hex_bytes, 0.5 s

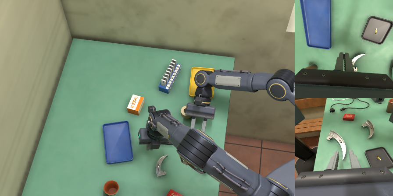R 103 1750 865, -17 59 -79, -97 2 22, 28. L -82 1722 804, -21 98 0, 97 21 11, 3. Camera 1807, -5 86 51, 100 5 0

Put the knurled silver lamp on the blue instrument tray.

91D7FB6AE800800800BDF9F83A8A155D38607DAFFF
